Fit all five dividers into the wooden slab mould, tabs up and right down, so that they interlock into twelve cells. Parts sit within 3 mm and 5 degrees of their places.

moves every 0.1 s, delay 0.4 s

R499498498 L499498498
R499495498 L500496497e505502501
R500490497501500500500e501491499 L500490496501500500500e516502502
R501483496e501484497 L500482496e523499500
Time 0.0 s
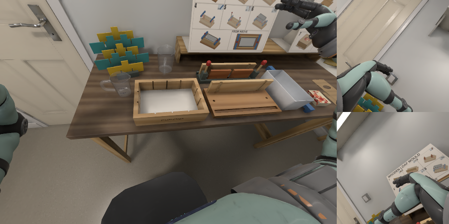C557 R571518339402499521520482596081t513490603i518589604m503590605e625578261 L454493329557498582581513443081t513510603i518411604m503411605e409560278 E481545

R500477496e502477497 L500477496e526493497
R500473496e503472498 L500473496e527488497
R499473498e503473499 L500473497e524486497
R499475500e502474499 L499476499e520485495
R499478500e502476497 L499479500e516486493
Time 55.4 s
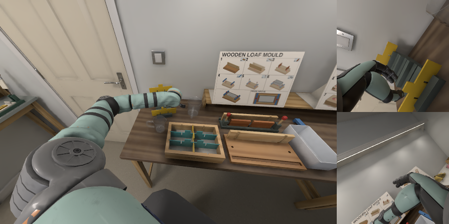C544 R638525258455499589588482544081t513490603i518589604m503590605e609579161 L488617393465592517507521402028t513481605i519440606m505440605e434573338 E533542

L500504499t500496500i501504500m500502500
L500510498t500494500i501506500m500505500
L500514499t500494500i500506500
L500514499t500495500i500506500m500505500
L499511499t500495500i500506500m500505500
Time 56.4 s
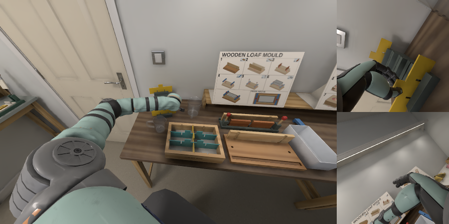C544 R638525258455499589588482544081t513490603i518589604m503590605e609579161 L488625394465592517507521402012t513473605i520450606m505448605e435576338 E533542

Lt500500499m500505500
Lt500494498i499505499m500501499
Lt501486495i497508497m500504497
Lt502479492i496511496m499506496
Lt502478491i496512495m499508496
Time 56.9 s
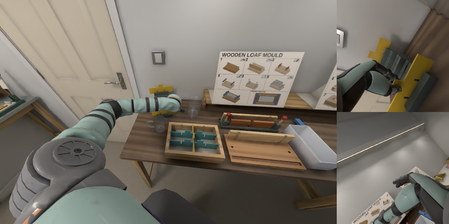C544 R638525258455499589588482544081t513490603i518589604m503590605e609579161 L488626394465592517507521402001t513469605i521455606m505454606e435576338 E533542

Li497513495
hold
hold
Lt503479491
Lt502482493i496507497
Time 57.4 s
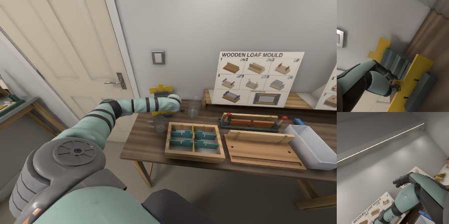C544 R638525258455499589588482544081t513490603i518589604m503590605e609579161 L488626394465592517507521402000t512467605i520456606m505455605e435576338 E533542

hold
hold
Lt501482493
hold
hold
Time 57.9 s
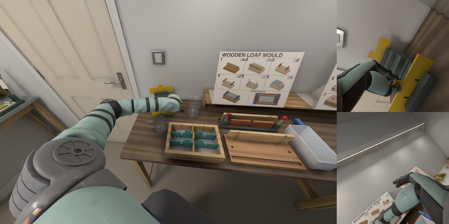C544 R638525258455499589588482544081t513490603i518589604m503590605e609579162 L488626394465592517507521402000t513468605i523457606m505456605e436576338 E533542

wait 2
L499494499
L499489499
L499482499
L499476500
L499478500
L499484499500500501500
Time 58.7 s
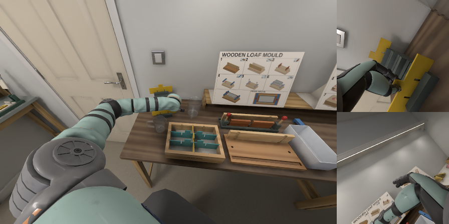C544 R638525258455499589588482544081t513490603i518589604m503590605e609579161 L488624394465592517507521402000t513468605i522456606m505456605e435576338 E533542

L499491499
hold
hold
hold
L502497497500502500500
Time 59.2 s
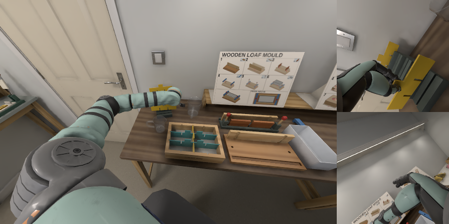C544 R638525258455499589588482544081t513490603i518589604m503590605e609579161 L488615394464592517507521402000t513468605i522457606m505456605e434573339 E533542

L505496493500505500500e498495501
L509494487500510500500
L513491483499514500500
L517491480499516500500
L519490478499517500500
L519490478498518500500
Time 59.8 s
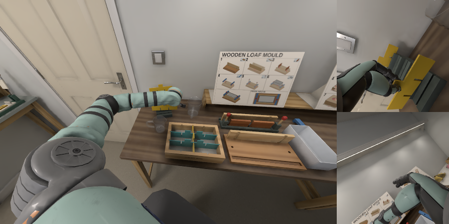C544 R638525258455499589588482544081t513490603i518589604m503590605e609579161 L490614392465592519501521402000t513468605i522457606m505456605e434571339 E533542

L519491478498519500500
L519492478499518500500
L518492478499518500500
L519493478498519500500
L519493478498519501500
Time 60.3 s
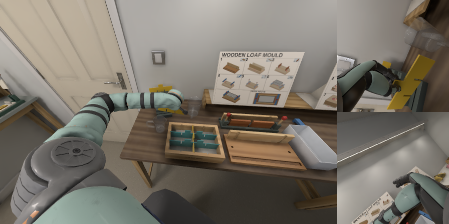C544 R638525258455499589588482544081t513490603i518589604m503590605e609579161 L499610382471592527473519406000t513468605i522457606m505456605e431569339 E533542

L519493478499518501500e502494502
L519494478499518500500
L519494478498518500500
L519495478498519500500
L519495478498519500500
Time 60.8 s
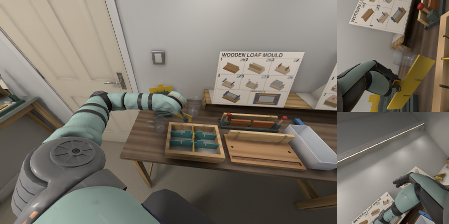C544 R638525258455499589588482544081t513490603i518589604m503590605e609579162 L512606369482592534438516423000t513468605i522457606m505456605e430567339 E533542

L519496478499518500500
L519496479499518500500
L519496479498519500500
L519497478498519500500
L519497478499518500500
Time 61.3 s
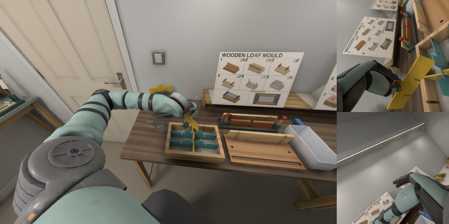C544 R638525258455499589588482544081t513490603i518589604m503590605e609579162 L524604357494593536415514449000t513468605i522457606m505456605e432566340 E533542

L519497479499518500500
L519498479498518500500
L518500480498517500500
L516504482499516499500
L511511486499512499500
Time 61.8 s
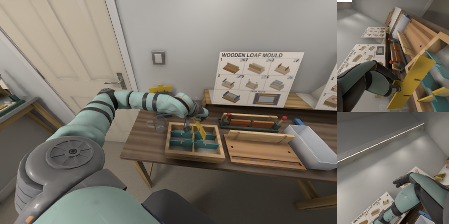C544 R638525258455499589588482544081t513490603i518589604m503590605e609579162 L536603345505594535403512482000t513468605i522457606m505456605e437566341 E533542

L506517492499507500500
L502516496
L499511498
L498505499
hold
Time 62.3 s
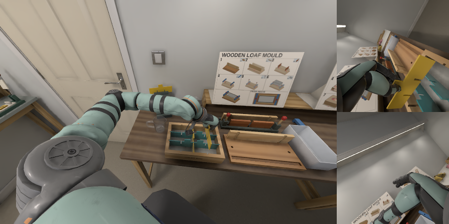C544 R638525258455499589588482544081t513490603i518589604m503590605e609579162 L545607336514594530401512509000t513468605i522457606m505456605e443568342 E533542

hold
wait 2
L498498500500499501500
L498499501
L499501500
L499502500
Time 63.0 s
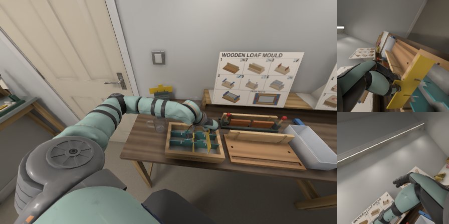C544 R638525258455499589588482544081t513490603i518589604m503590605e609579162 L545612335515595529401512510000t513468605i522457606m505456605e444572341 E533542

L498503500
L498503500
L499502501
L499502501501500500500
L499503500502500500500
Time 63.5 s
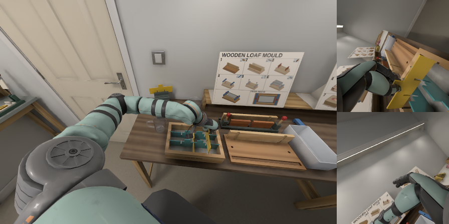C544 R638525258455499589588482544081t513490603i518589604m503590605e609579162 L545613335513595529401511509000t513468605i522457606m505456605e444572341 E533542

L498503498503500500500
L498503497503500500500
L498502497503500499500
hold
L499499499
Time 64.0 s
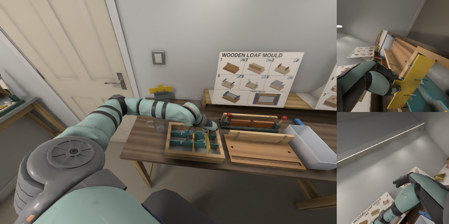C544 R638525258455499589588482544081t513490603i518589604m503590605e609579162 L545615336513594530401511510000t513468605i522457606m505456605e444573340 E533542

hold
hold
L499499500
L499501500
L498504499
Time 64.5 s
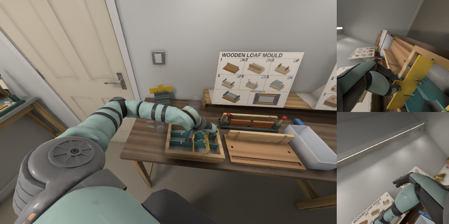C544 R638525258455499589588482544081t513490603i518589604m503590605e609579162 L545616335514593534401511510000t513468605i522457606m505456605e444575340 E533542

L498504499
L499504500
L499504500
L498504499
L498504499
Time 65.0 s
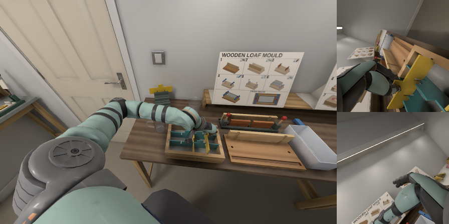C544 R638525258455499589588482544081t513490603i518589604m503590605e609579162 L545618335514593534401511510000t513468605i522457606m505456605e444576339 E533542

L499504500
L499504500
L499504500
L498504500
L498504499
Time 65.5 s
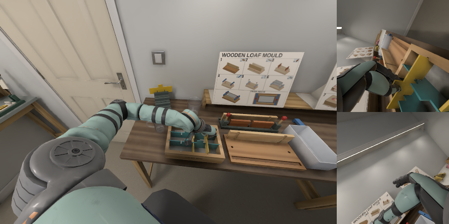C544 R638525258455499589588482544081t513490603i518589604m503590605e609579162 L545621335514593534401511510000t513468605i522457606m505456605e444578339 E533542

L499504499
L499503500
L499503500
L499504500
L499504500e502500501
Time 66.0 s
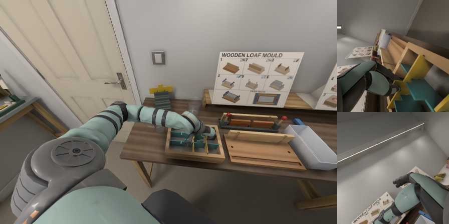C544 R638525258455499589588482544081t513490603i518589604m503590605e609579162 L545623335514593534401511510000t513468605i522457606m505456605e444580338 E533542

L498503499
hold
L499500500
hold
hold
